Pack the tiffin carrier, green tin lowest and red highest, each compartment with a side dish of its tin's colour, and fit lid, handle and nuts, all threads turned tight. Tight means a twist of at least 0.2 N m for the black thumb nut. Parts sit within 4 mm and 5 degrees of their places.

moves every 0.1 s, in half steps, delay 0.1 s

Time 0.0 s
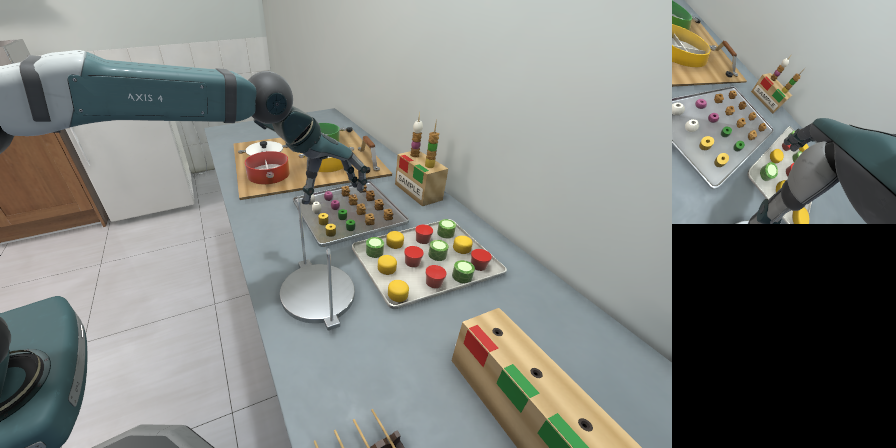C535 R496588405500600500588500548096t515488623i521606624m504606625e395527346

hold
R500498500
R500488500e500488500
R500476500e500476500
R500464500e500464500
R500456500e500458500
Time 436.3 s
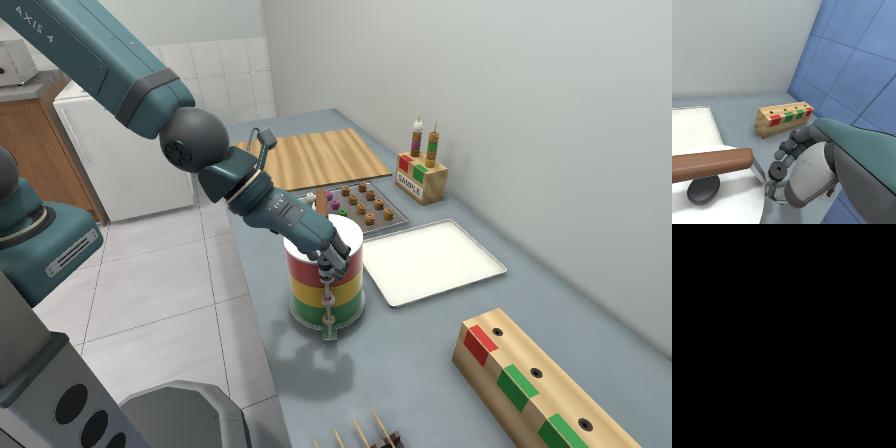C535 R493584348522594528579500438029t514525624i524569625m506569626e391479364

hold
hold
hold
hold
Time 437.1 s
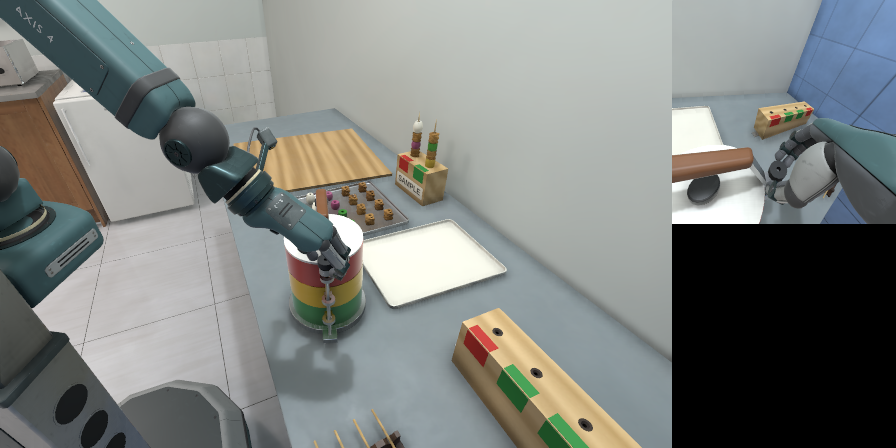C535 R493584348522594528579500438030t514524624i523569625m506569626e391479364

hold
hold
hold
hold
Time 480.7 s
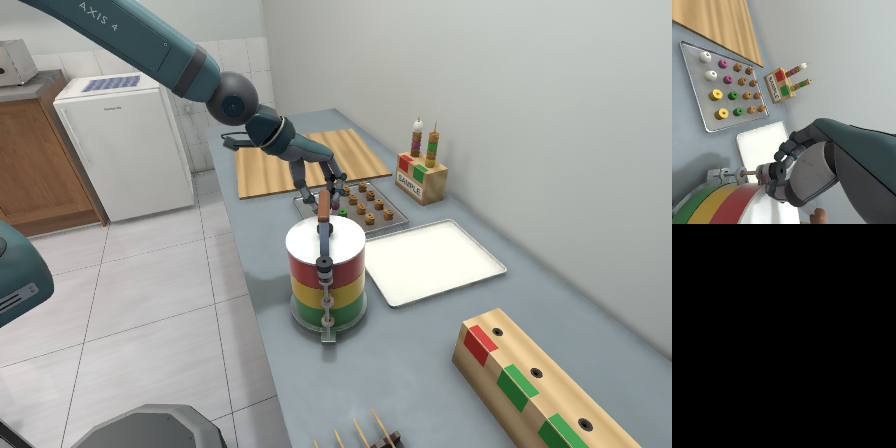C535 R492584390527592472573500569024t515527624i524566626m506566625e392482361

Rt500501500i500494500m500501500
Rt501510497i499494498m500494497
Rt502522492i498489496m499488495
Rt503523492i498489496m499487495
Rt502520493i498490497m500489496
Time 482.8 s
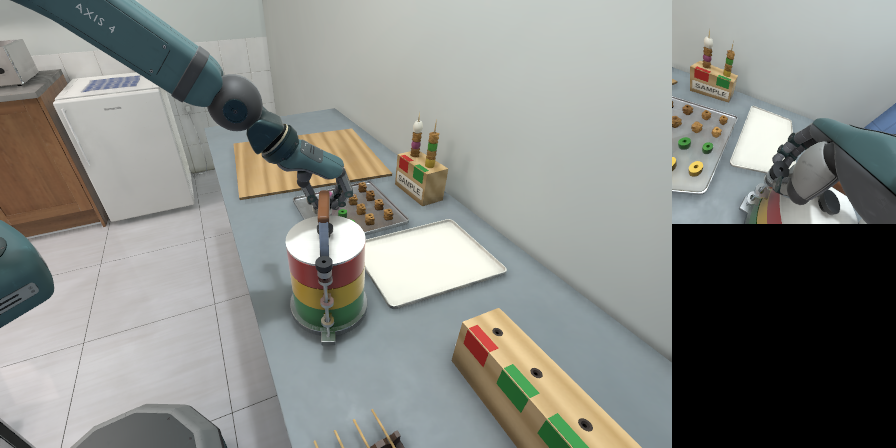C535 R492584389502597523600500493015t508533623i524561625m508565625e393483359

R498500495515518499500
R498500495509510499500t518529488
Rt514522492i497488496m499487495
Rt505507499i499496499m500495499
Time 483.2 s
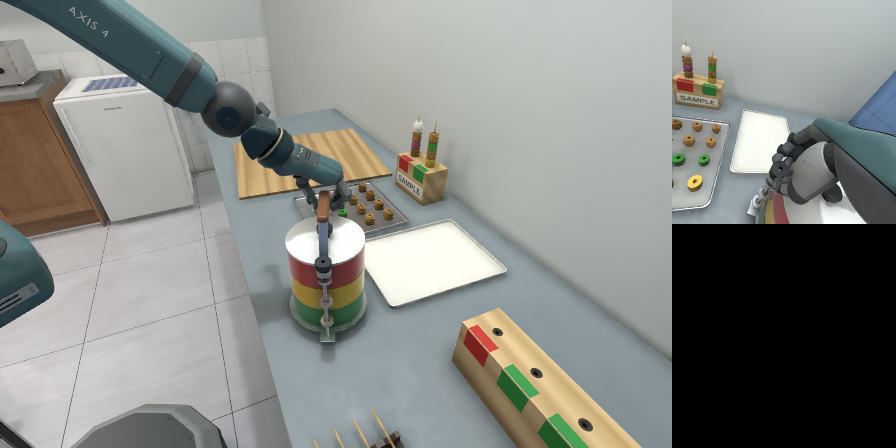C535 R492584389506595531599500483014t508534623i525562625m507565625e392482359

Rt500499500i500501500m500501500
Rt500497500i500503500m500503500
Rt500495500i500504500m500504500
Rt504492501i499506500m500506500
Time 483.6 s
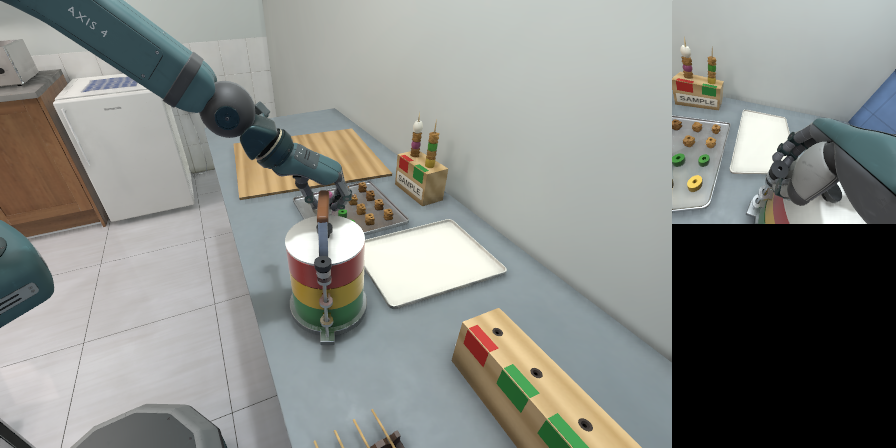C535 R492584389506595531599500483020t507531623i525565626m507568625e392482359

Rt506493501m500503499
Rt506496501i499502500m499499500
hold
Rm500498500
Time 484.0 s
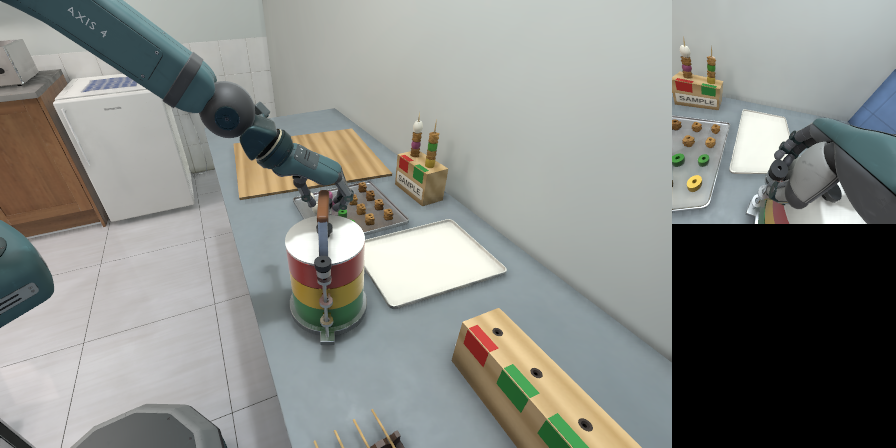C535 R492584389506595531598500483031t513524624i524569626m506571625e392482358

hold
Rt501500500
hold
R502500501498498499500
R501500503485480501500
R502500507467460503500
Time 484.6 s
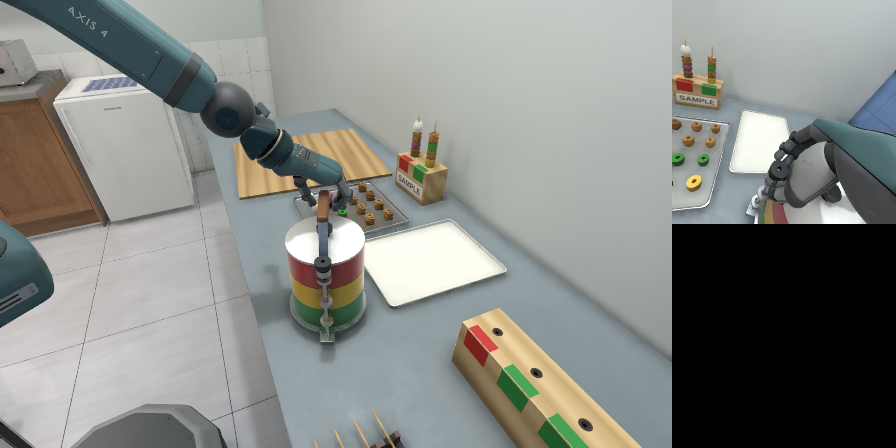C535 R492584389505595530599499484030t515524624i524569626m507569625e392482359

R501498509453440499500
R501498509447428493500
R498498510445424486500
R494502511448424478500
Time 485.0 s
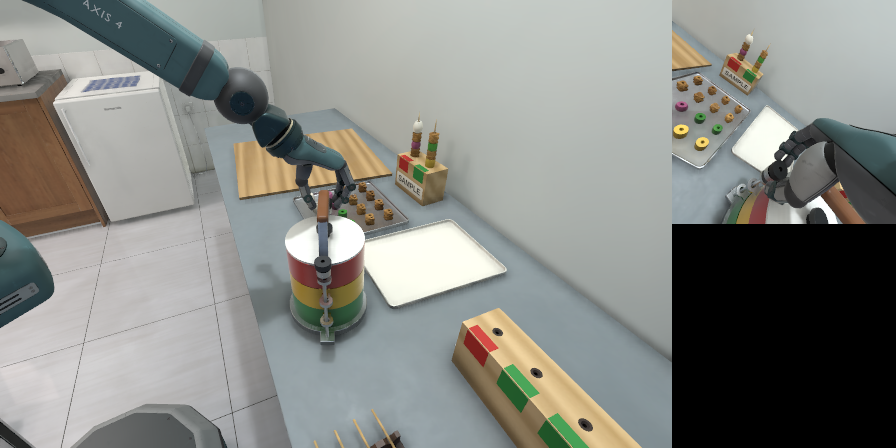C535 R492584389502600497596499529030t515524624i524569626m507569625e393483360

R493502508454432474500
R492502503462446475500t500505500i500494499m500494500
R495500502478468483500t500511500m500490500
Ri500494500m500495500
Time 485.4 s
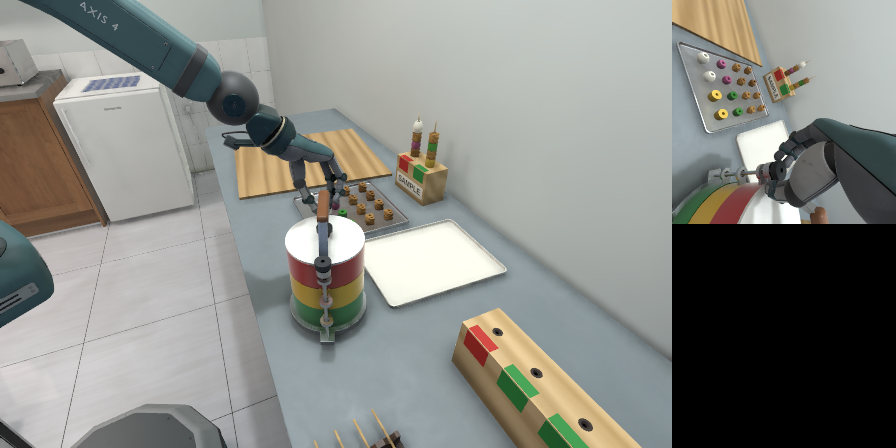C535 R492584389525593473574500568025t515526624i524566625m507567625e392482361

Rt500504500i499501500m500501499
Rt501505498i499498499m499496498
Rt502516494i498492497m499489496
Rt502521492i498488496m499486495
Ri499490497
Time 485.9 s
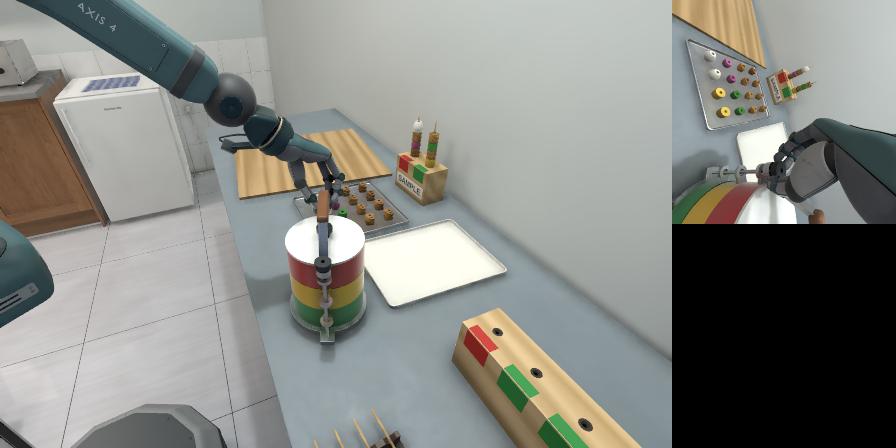C535 R492584390527592472572500569018t515531624i524564625m506565625e391482361

Ri499490497
R503498499506510507500
R503498499515522512500
R505498498522532517500
R504498495525538518500t503523491i498490497m500486494
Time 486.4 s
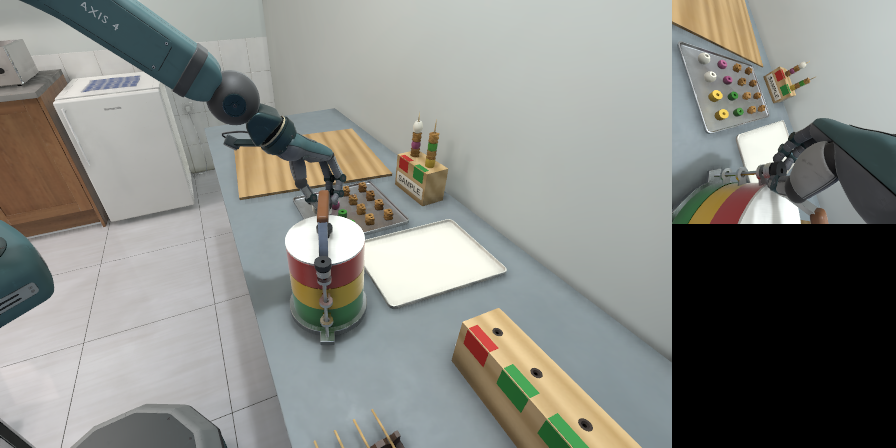C535 R492584390521595475577500564016t514532624i524562625m506564625e392482361

R504498495526540516500t504526490i498489497m499485494
R503498493527540514500t506529488i498488496m499483493
R503498493526540510500i498489496
R503500493527540508500t509529488
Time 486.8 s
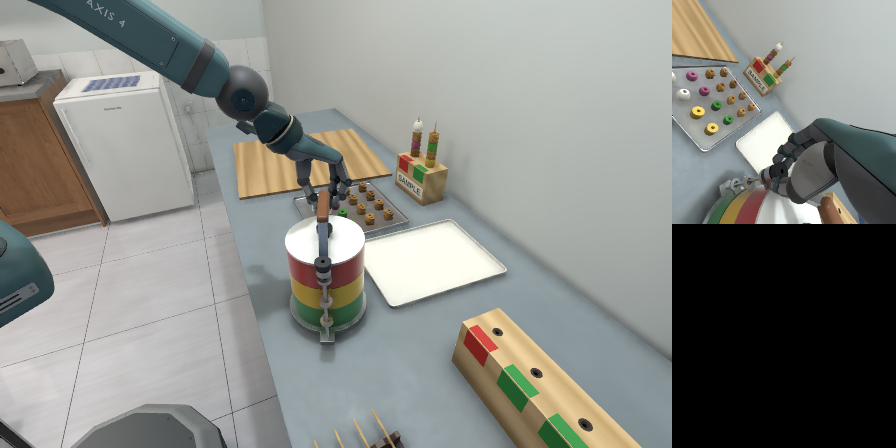C535 R492584390505599490592500540015t511532624i524560625m506565625e393483361

R501498492528540506500
R501498492528540506500
R501500492526538504500
R499500491525536501500t514528488m499482492
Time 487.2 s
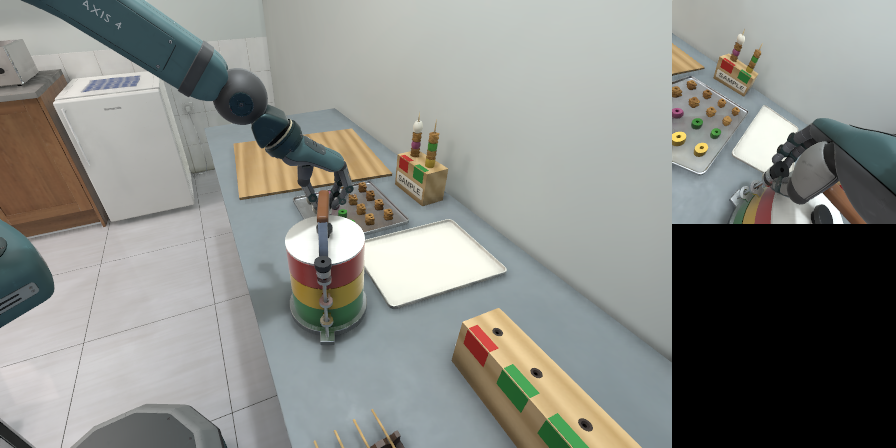C535 R492584390499600509599499513014t508533623i525560624m507565625e393483360

R499500491525534501500
R500500489523530500500t517527489
R499500491520524499500i496488495m498480492
R498500495516518497500t518526489m498481492
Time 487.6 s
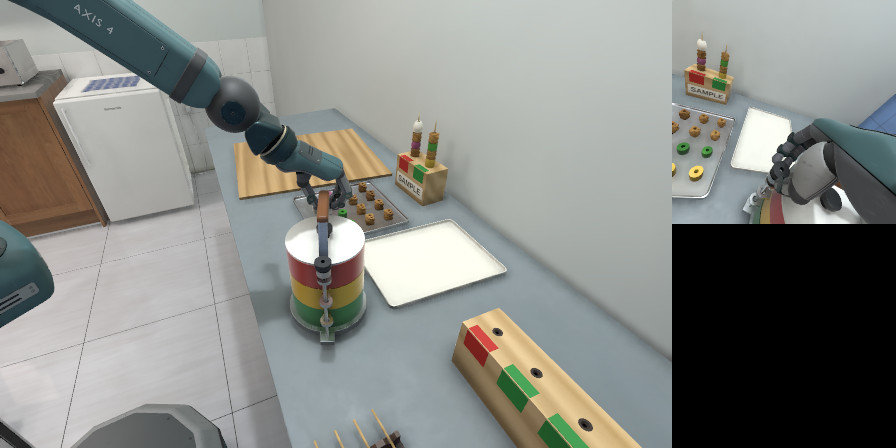C535 R492584389503596526599500489013t506535622i525562625m507565625e392482359

R497500497509512499500
Rt514521492i497489496m500486494
R499502497t505507499i499496499m500495499
Rt500499500i500501500m500501500
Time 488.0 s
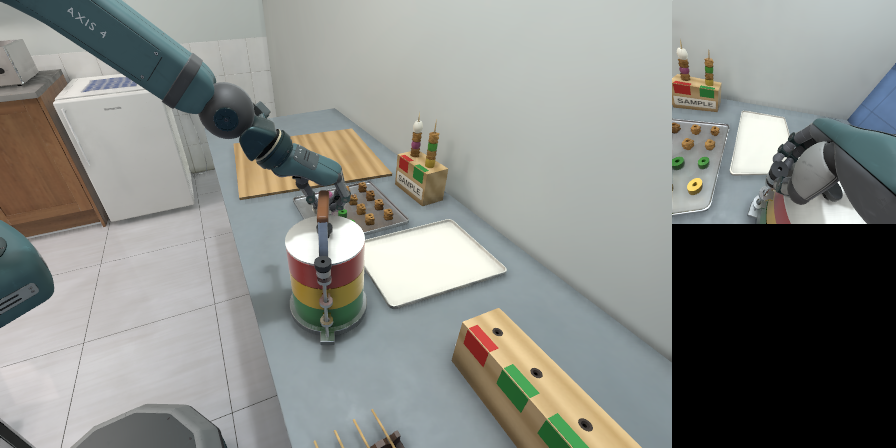C535 R492584389507594533598500481014t507534622i524562625m506565625e392482358

Rt500497500i501503500m500503500
R499502497500500500500t500495500i500504500m500505500
Rt505491501i500506500m500505499
Rt507493502i499505500m500503500
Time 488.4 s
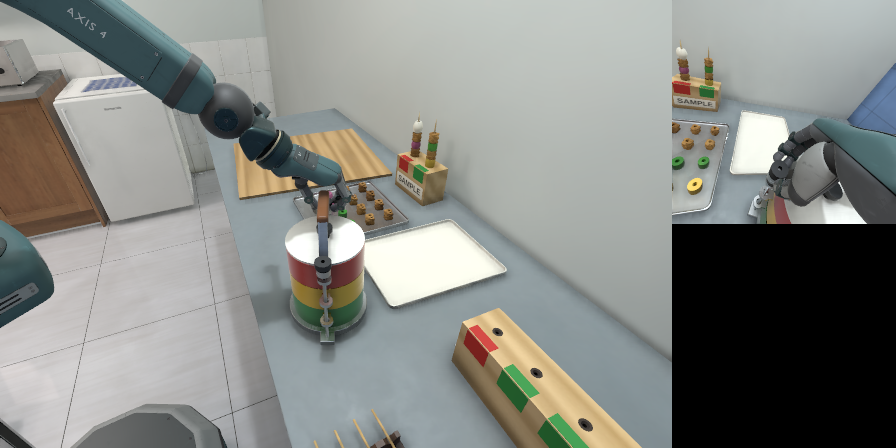C535 R492584389507594533598500481020t506531622i525566625m506568626e392482358

Ri499502500m500499500
Rt504499501
Ri500499500
Rt502500500
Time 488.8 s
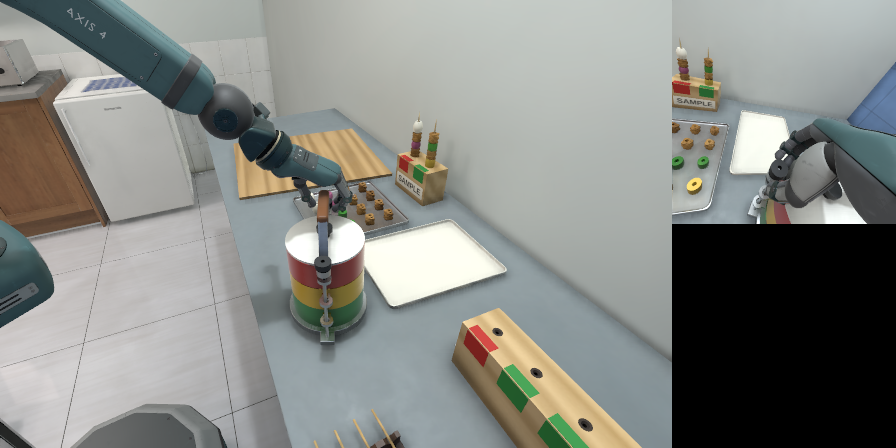C535 R492584389507594533598500481030t514524624i524570625m506569626e392482358

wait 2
R501498503482480502500
R503498508464456504500
R503498510451438499500
R501498509447428493500
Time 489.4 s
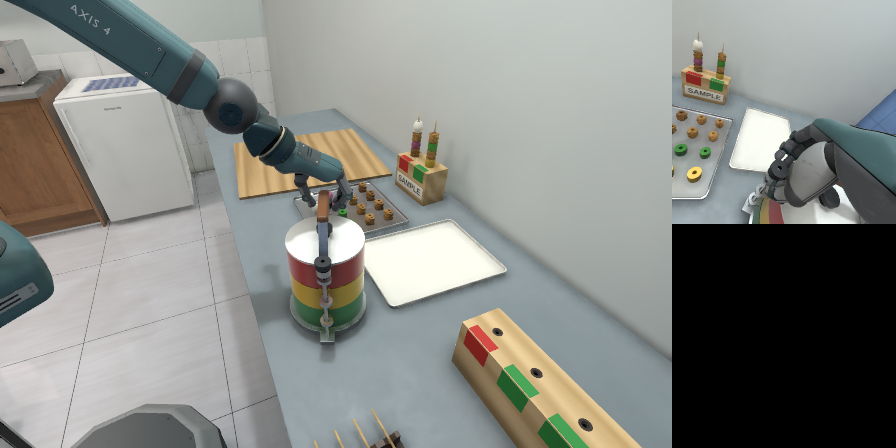C535 R492584389502598522600500495030t515524624i524569625m506569626e393482359

R496498509445422486500
R494500511446422480500
R495502509452430475500
R494500504462444475500t500506500i500494500m500494500
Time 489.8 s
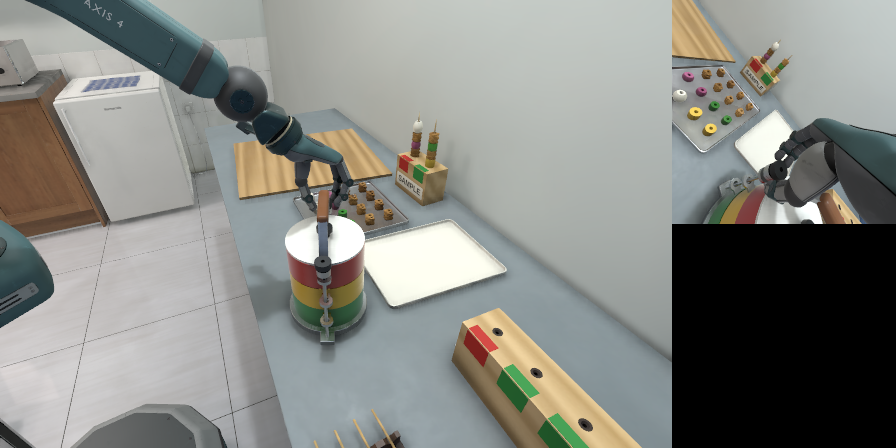C535 R492584389509598485588499548030t515524624i524569625m506569626e393483361

R495500502478468483500t500510500i500490500
R497500503492488493500t500505500i500495500m500494500
Ri500500499m500499499
Rt501511496i499494498m500494497
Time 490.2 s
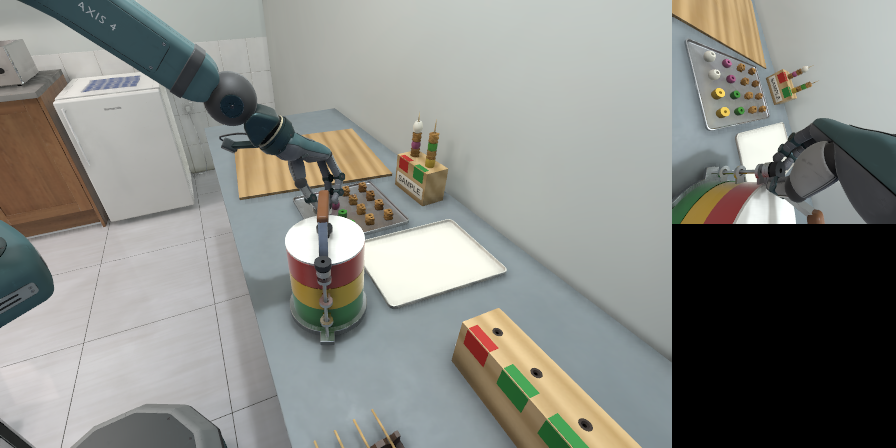C535 R492584390527592472572500569020t515529625i524564626m506565626e391482361

Rt503523491i498488496m500489494
R500500500t504531487i497483495m499484493
hold
R500500500502502501500
R503500499508510507500
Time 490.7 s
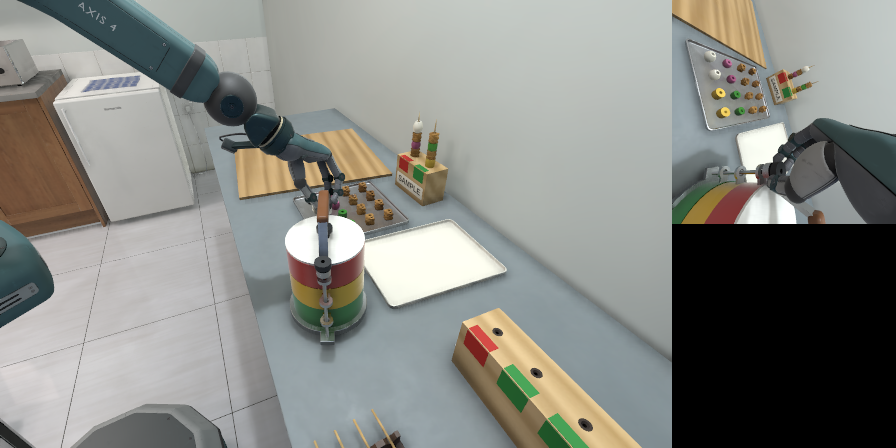C535 R492584390527592472572500569016t516532624i524562625m505563625e391482361

R503498497515522512500
R506498496520530516500
R506498496523536517500
R505498493526540516500
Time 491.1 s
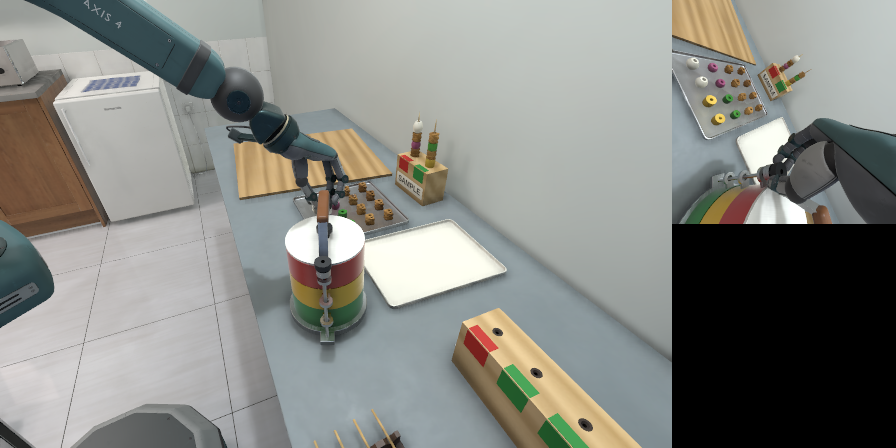C535 R492584390514597479583500556015t514532624i523561625m505563625e392483361

R505498491527542512500
R504498491528542511500i498488495
R504500491526542510500
R504500491527540508500
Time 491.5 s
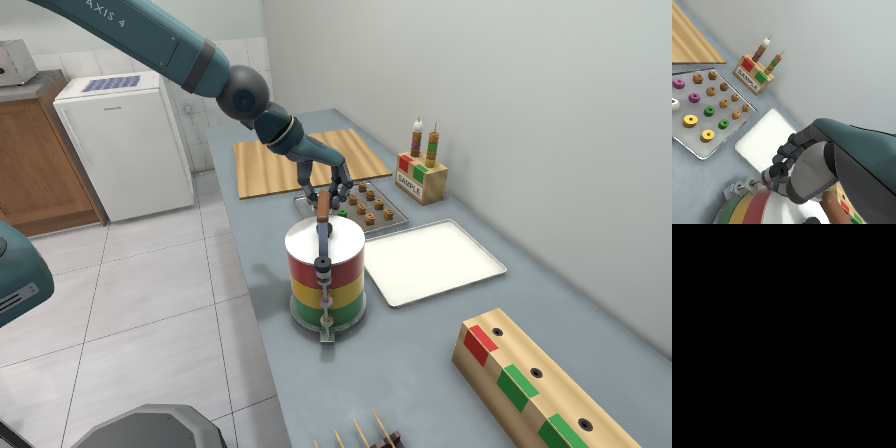C535 R492584390501600497595500530014t511532623i524560625m505564625e393483361

R501498492528540504500
R502498490527538502500
R500500489527536502500t512528488m501483493
R500500489525534501500
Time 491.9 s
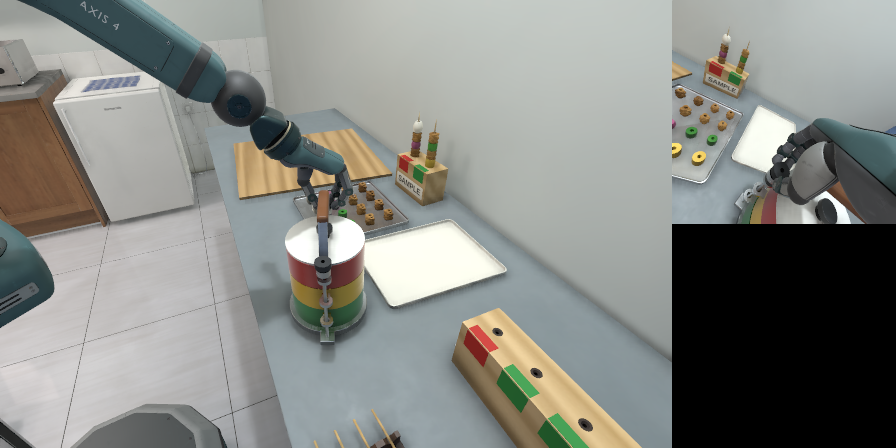C535 R492584390500599516600500504013t507533623i524559625m505564625e393483360

R500500489524532498500t515527488
R499500491520526499500
R499500491516520497500t517527489i496488495m498481492
hold
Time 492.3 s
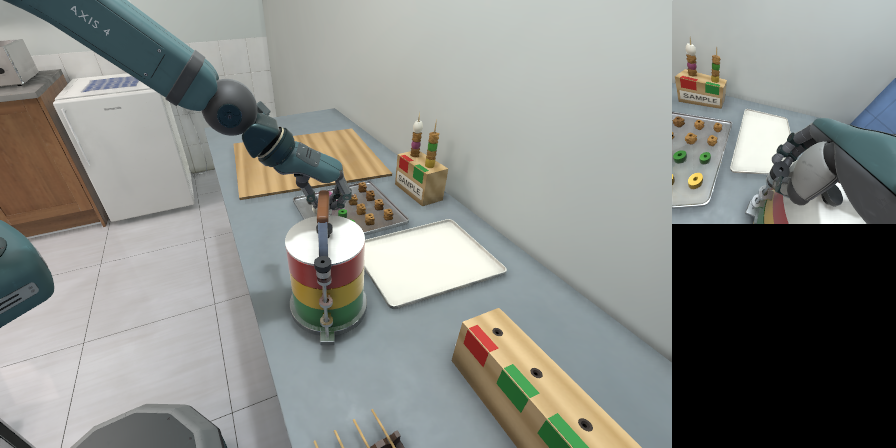C535 R492584390505595530599500484014t508534622i525561625m507565625e392482359

Rt512521493i497489496m499486495
R498500499502502501500t503508498i500494499m501497499
R498500499t498500499i501499499m501503500
Rt498498499i501501499m501505500
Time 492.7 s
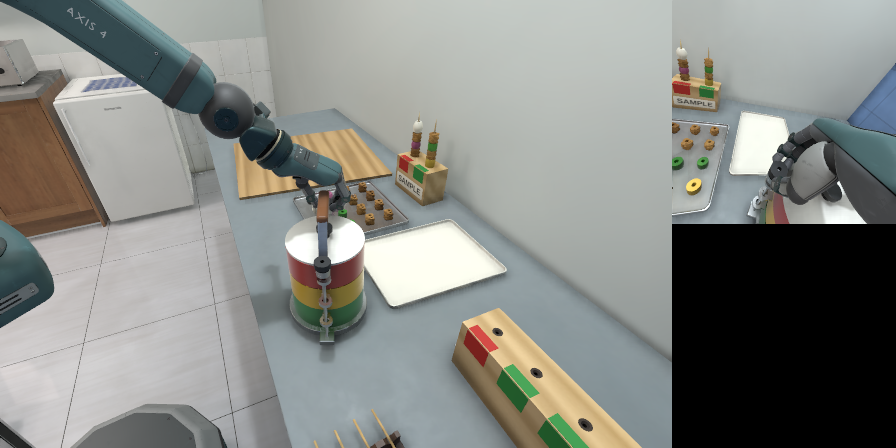C535 R492584389507594533598500481016t510533623i525563626m506564625e392482358

Rt499496499i500503499m501506500
Rt503493501i499506500m500506500
Rt505494502i499506500m500501500
Rt505496502i499503500
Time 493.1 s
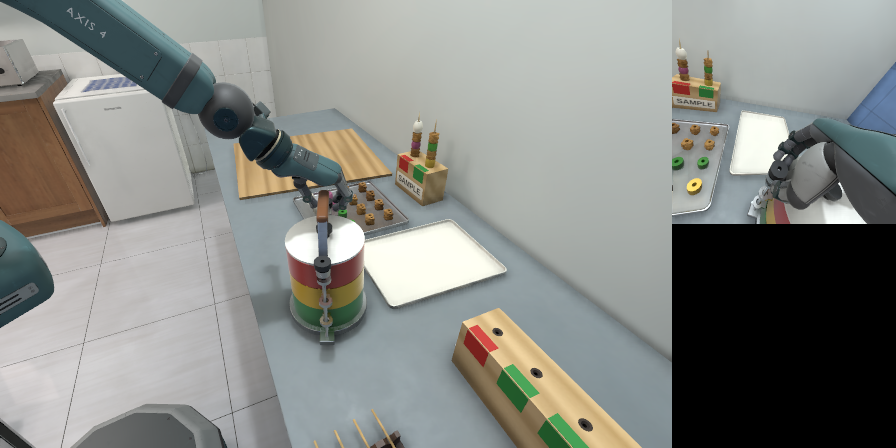C535 R492584389507594533598500480027t510527623i525568625m507571625e392482358

Ri499500500
Rt502500500
hold
Rt501500500
hold
R500500500497496501500
R501498503482480502500
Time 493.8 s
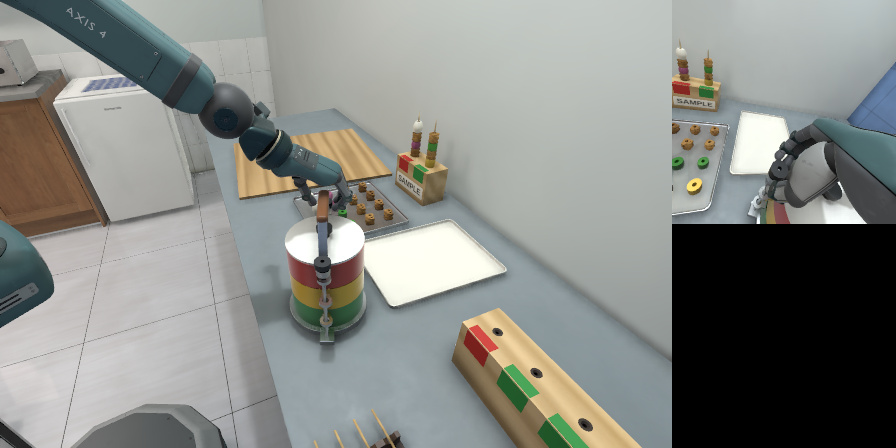C535 R492584389507594533598500480029t515525624i524569625m507569625e392482358

R504498506467458503500
R503498510453440499500
R500500511446428495500
R496498509445422486500
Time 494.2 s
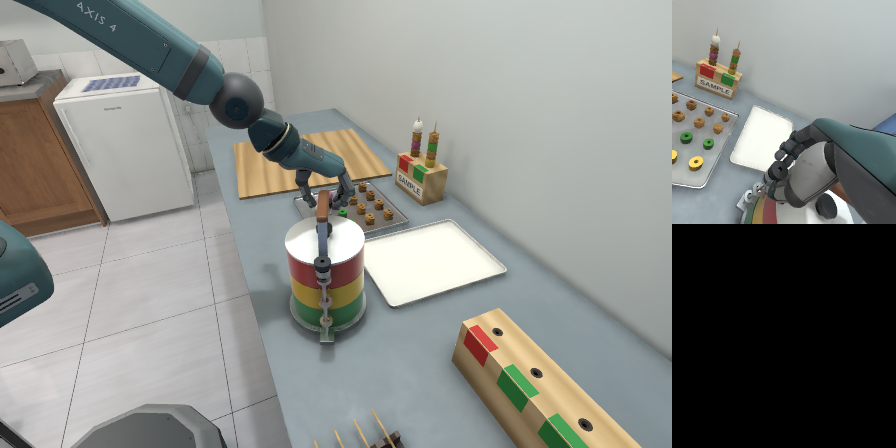C535 R492584389500599513600499507029t515525624i524569625m507569625e393483359

R495500509446420478500
R493500508452430473500
R493502506462444475500t500505500i500495500m500494500
R496502505478468483500t501502500i500498500m500499500
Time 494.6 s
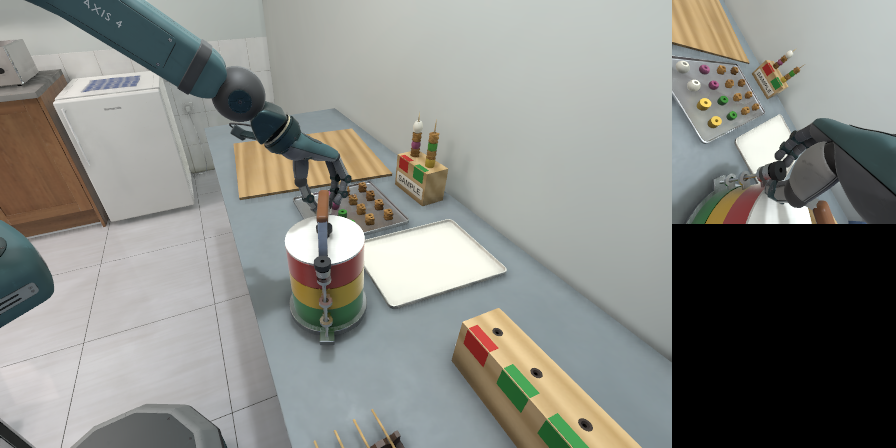C535 R492584389516596478582499558029t515525624i524569625m507569625e392483361

R497502501492488493500t501512497i499495499m499494498
R500500500t500504500i500496500m500499500
Rt500498500m500501500
Rt500505499i500498499m500497499
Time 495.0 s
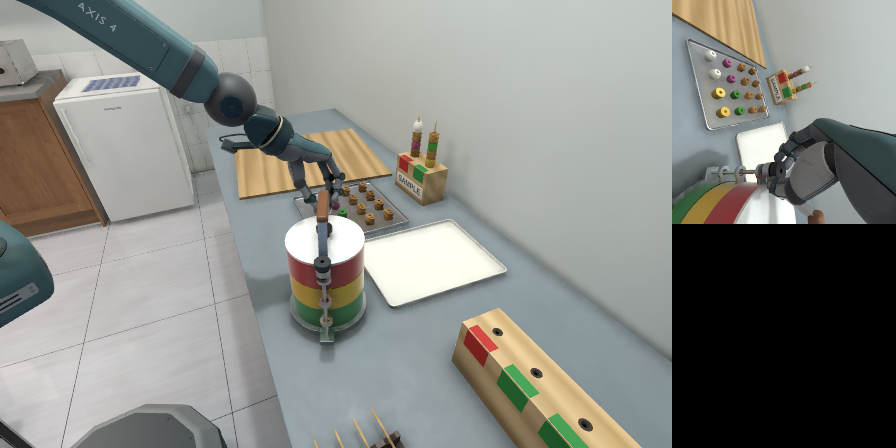C535 R492584390527592472572500569020t515530624i524565625m506566625e391482361

Rt502518494i499493497m500491496
Rt502522493i498492497m499490496
hold
Rt502521493i498491497m499491497
R500500500501502503500i499490498m500490497
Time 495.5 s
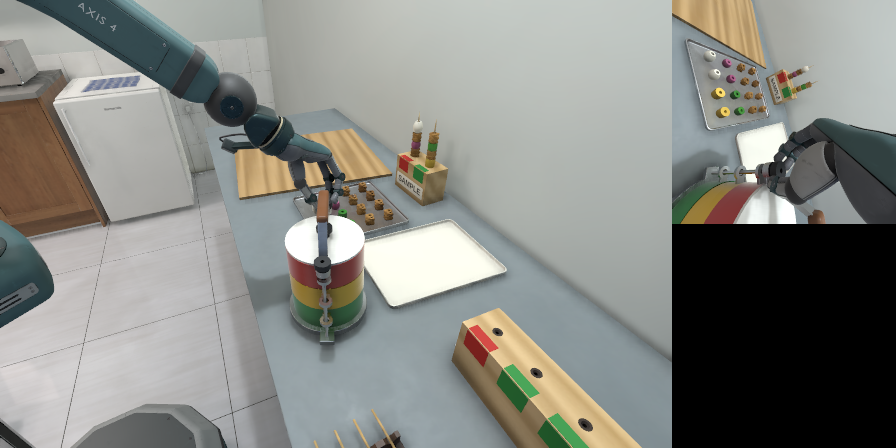C535 R492584390527592472572500569018t515531623i524564624m506564624e391482361

R503498499506510507500t503522492i499490497
R503498499515522512500m500490496
R505498498522532517500i498489497
R506498496523538517500t504526490i498489496m500488495
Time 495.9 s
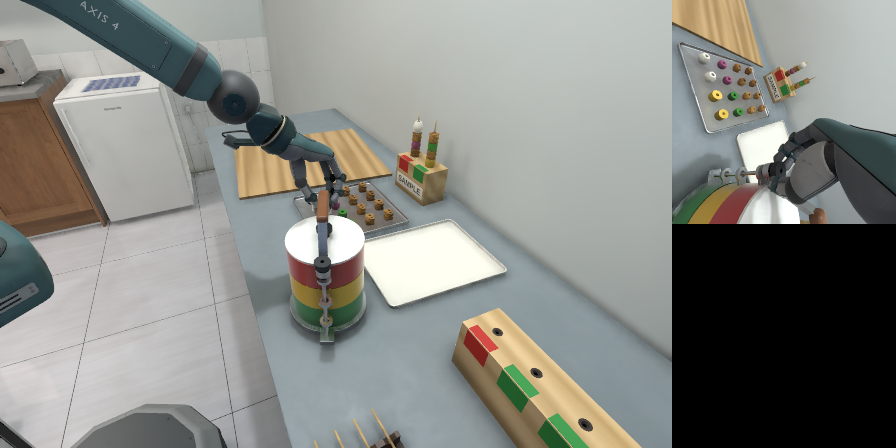C535 R492584390521595475577500563017t514531624i524563625m506564625e392482361

R506498496526540516500t505529488i498488496m500487495
R505498493527540512500t506529488
R503500493526540510500t505530487i498488496m499485494
R503500493527540508500m498484494
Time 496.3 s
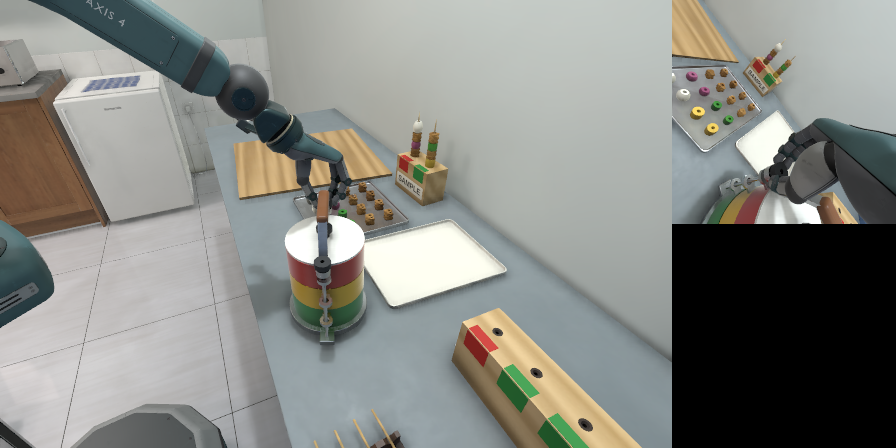C535 R492584390505599490592500540015t514532623i523561624m507564624e393483361

R504500491527540508500
R502500490528540506500
R502500490526538504500t510529488m499482493
R500500487527536502500
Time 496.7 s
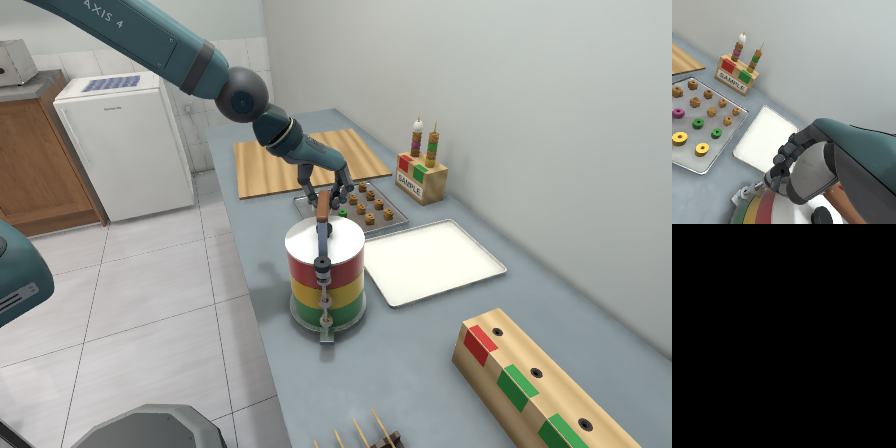C535 R492584390499600509599500513015t510533623i523560624m506566625e393483360

R498502489525534501500
R498502489524530498500
R498502489520526499500t514529488m499481492
R500502489515520499500
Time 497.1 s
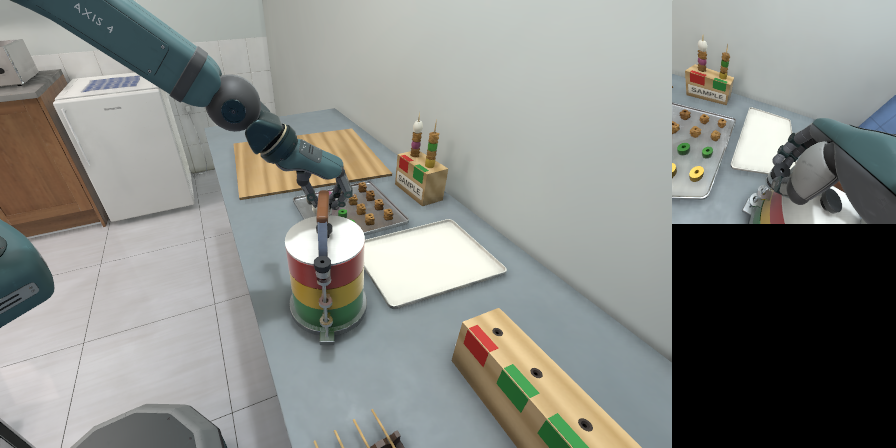C535 R492584390503596526599500490014t509533623i524560624m506566626e392482359

R499502491509512499500
Rt512522492i498492497m499485494
Rt504507498i499497499m500494498
Rt500499500i500501500m500501500
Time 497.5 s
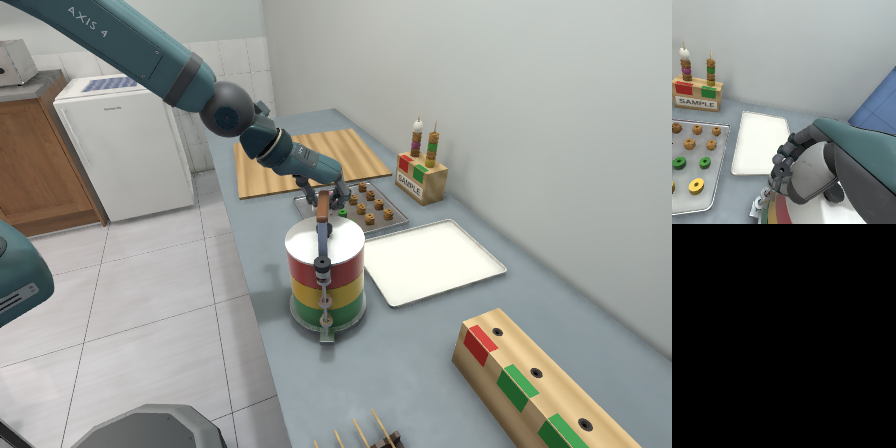C535 R492584390507594533598500481014t509534623i524560625m506566626e392482359

Rt500497500i500503500m500503500
Rt501495500i500505500m500504500
Rt504492501i499506500m500505500
Rt505493501i499505500m501500500
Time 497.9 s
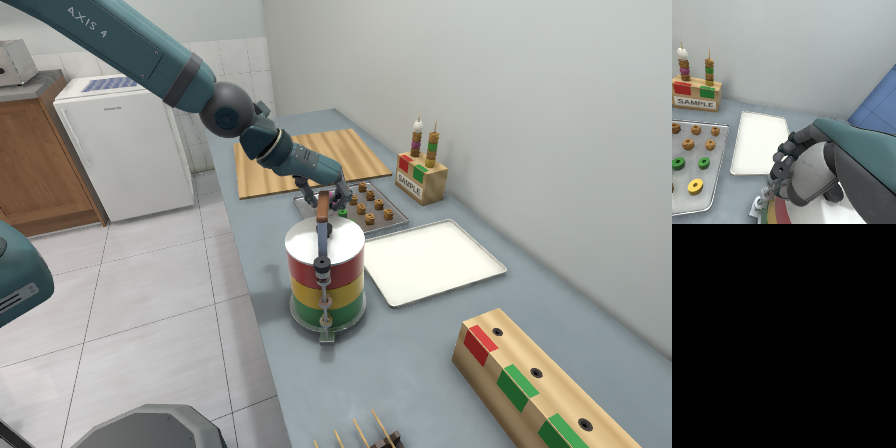C535 R492584389507594533598500481022t508530623i525565625m506570626e392482359

Rt505496501
Ri500501500
hold
hold
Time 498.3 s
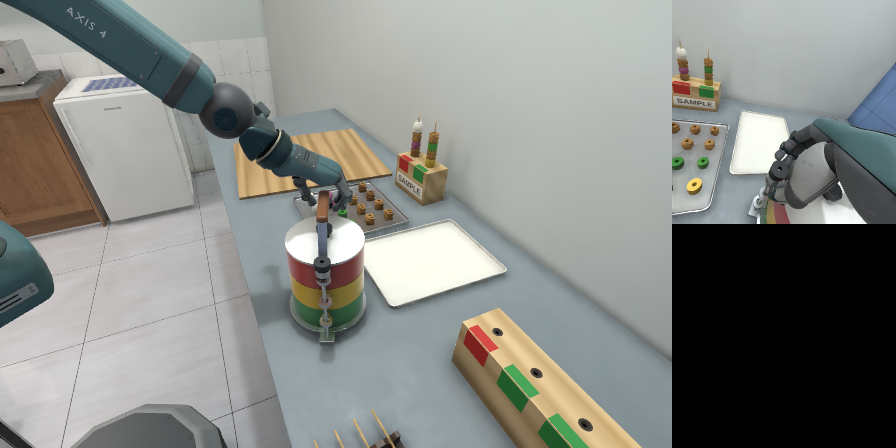C535 R492584389507594533598500481030t514524624i524569625m507570626e392482358

R501500503482480502500
R502498505464458504500t501501500
R503498508451438499500
R501498509447426493500
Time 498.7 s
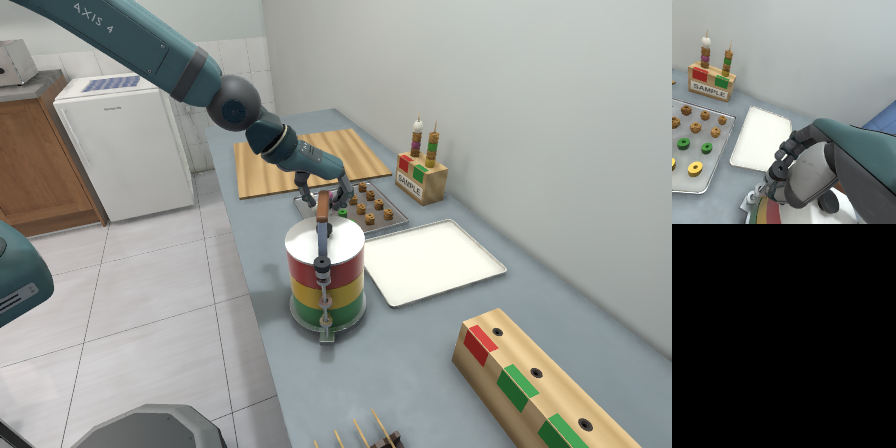C535 R492584389500598518600500500030t515524624i524569625m507570626e392482359

R498500510445422486500
R495502509448422480500
R493502508453430476500
R493502506462444475500t500505500i500495500m500494499
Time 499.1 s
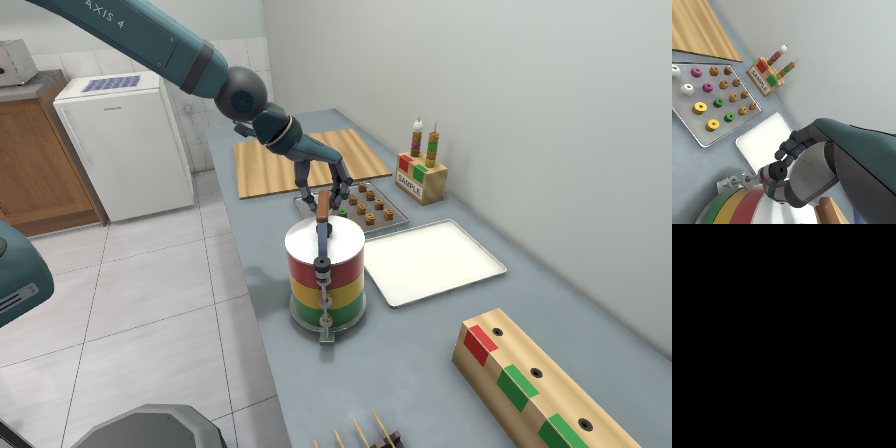C535 R492584389512598481585500553029t515525624i524569625m507570626e393483361

R495500502478468483500t500510500i500489500
R497500501492488493500m500494499
R500500500t500503500i499501500m499500500
Rt501509497i498494498m499495498
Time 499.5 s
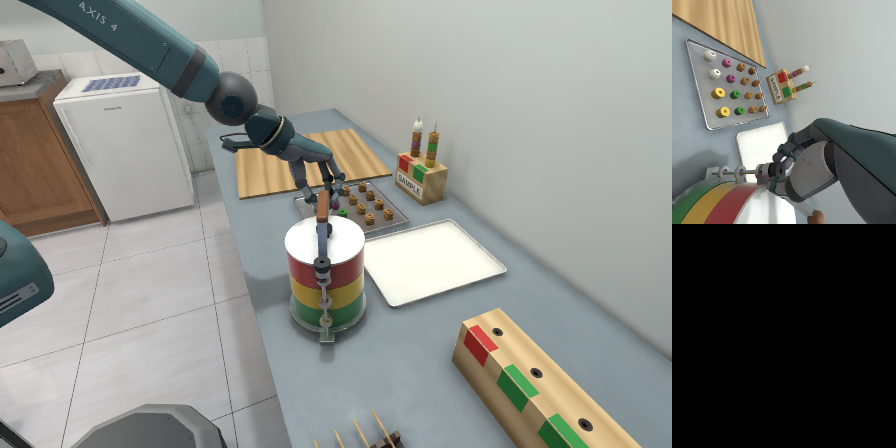C535 R492584389527592472572500569019t515530625i525564626m507565625e391482361

Rt502521492i497488496m499489496
Rt504530487i497482494m500484493
Rt503526489i498484494m500487494
R500500500502502501500t503519493i499488496m500491496
R500500500506510507500
R503498499515520512500
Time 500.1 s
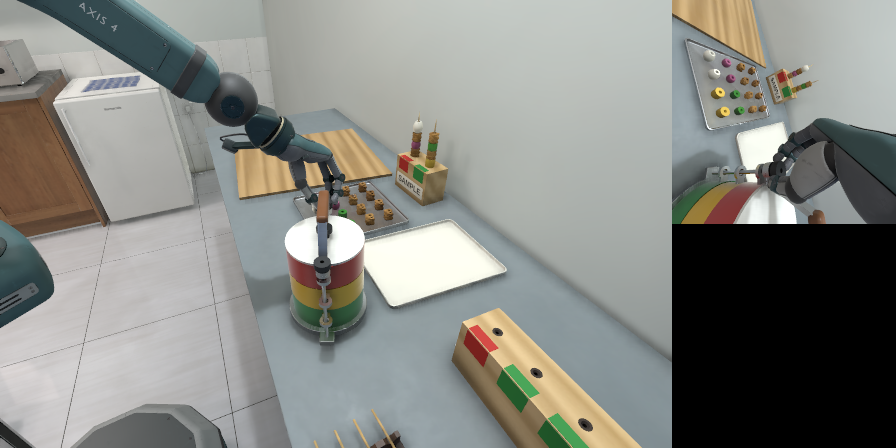C535 R492584389526593473573500568017t515531624i524563625m506563625e391482361

R503498497522532517500t503523492i497488496m499490496
R504498495525538518500t505526489i497486495m499489495
R504498495526540516500t506529488i497485495m499487495
R504498495525540512500t507529488
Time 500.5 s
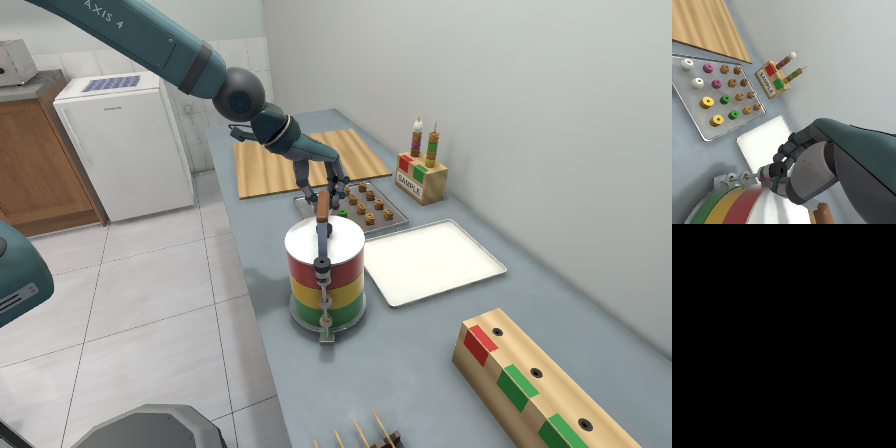C535 R492584390511598482585500552017t512531623i524562625m506564624e393483361

R505498493526540510500
R504498491526540510500m500486494
R502498490527540508500
R502500490528540506500
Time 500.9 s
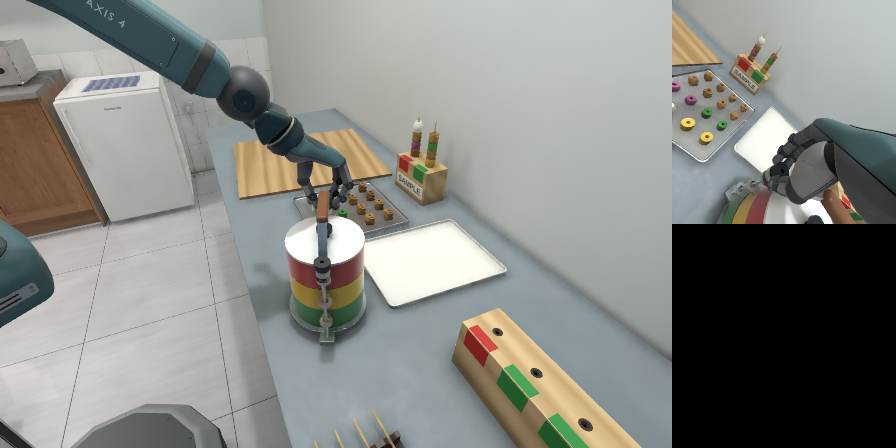C535 R492584390500600499596500527015t513532623i524560625m506565625e394483360

R502500490527538502500
R500500489527536502500t509527488i498490495m499483493
R498500489525534501500
R498502489523532500500t512527489i498490496m498482493
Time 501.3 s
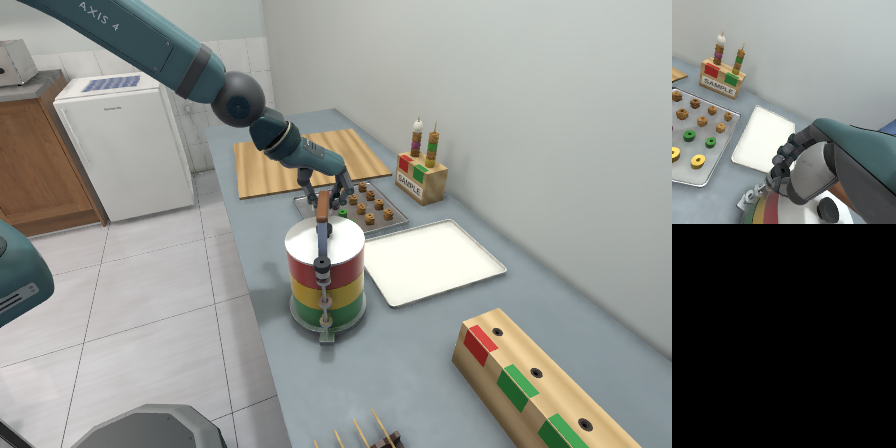C535 R492584390500598518600500500014t509533623i524559625m507566625e393483359

R498502489520526499500
R500502489516520497500
Rt514526489
R501500492t511520493i497491497m499486495
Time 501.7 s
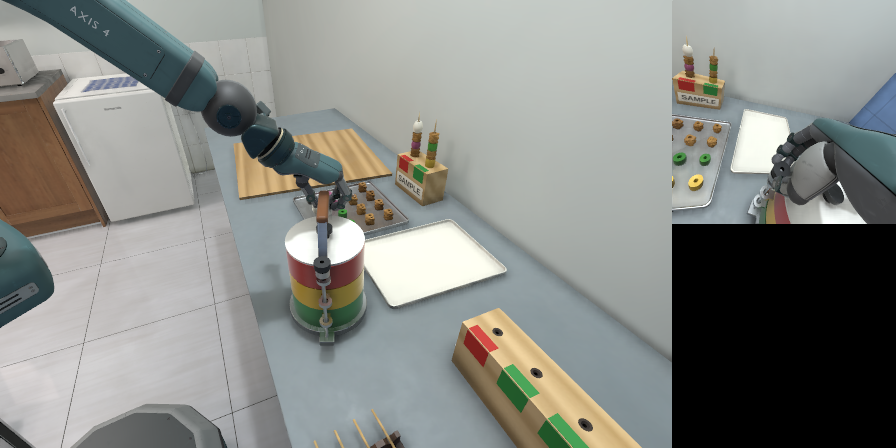C535 R492584390506595532598500482014t509534622i525560625m506567625e392482359

Rt504507498i499497499m500495498
Rt500499500i500501500m500501500
Rt500497500i500503500m500503500
Rt501495500i500505500m500505500
Rt504493501i499507500m500505500
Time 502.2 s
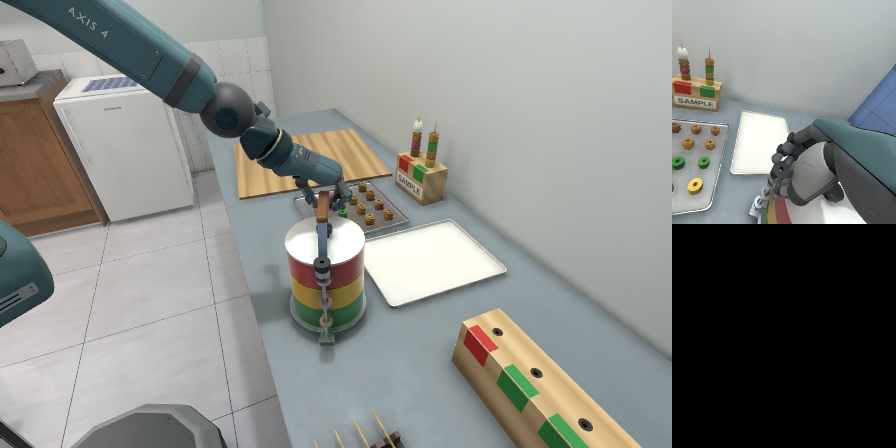C535 R492584389506594533598500481018t508532623i526562625m506568625e392482359

Rt505493501i499506499m501500500
Rt505496501i498504500m500497500
Rt503499501i499501500m500497500
hold
